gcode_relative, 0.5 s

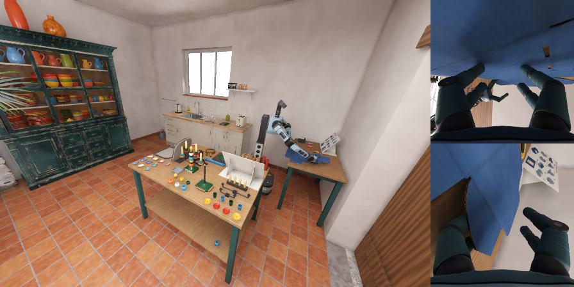R 647 -176 56, 56 74 -36, 15 34 93, 67, tips 19 -42 131, 19 41 131, -19 41 131, -19 -41 131. L 424 21 30, 57 -54 -61, 68 73 0, 56, tips 18 36 131, 19 -36 131, -19 -36 131, -19 36 131. Base. Camera 70 -2264 958, -36 84 -40, 91 41 5

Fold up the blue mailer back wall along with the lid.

T1 G91 G1 X-22.9 Y18.7 Z10.5 A-6.9 B-8.9 C7.6 S64.9
T1 M100 (thumb) 0.0 1.2 0.0
T2 G91 G1 X0.1 Y0.1 Z-0.3 A0.0 B0.0 C0.0 S56.3
T2 M100 (thumb) -0.3 -0.2 1.0
